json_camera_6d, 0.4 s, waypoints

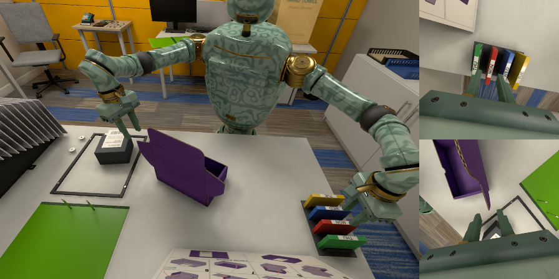R -254 -27 631, 15 76 63, -52 61 -61, 34. L 395 209 537, -5 73 68, 5 -68 73, 33. Base. Camera 1409, 4 -73 -68
{"right": {"position": [-0.254, -0.027, 0.631], "rotation": [0.843, 0.231, -0.486, -0.516, 0.606, -0.606], "gripper": 0.034}, "left": {"position": [0.395, 0.209, 0.537], "rotation": [-0.997, -0.073, 0.005, 0.053, -0.677, 0.734], "gripper": 0.033}, "base": [0.000, 0.000, 0.000]}

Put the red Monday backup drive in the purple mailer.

{"right": {"position": [-0.253, -0.026, 0.630], "rotation": [0.843, 0.232, -0.486, -0.516, 0.606, -0.605], "gripper": 0.034}, "left": {"position": [0.400, 0.258, 0.590], "rotation": [-0.997, -0.073, 0.004, 0.052, -0.677, 0.734], "gripper": 0.033}, "base": [0.000, 0.000, 0.000]}
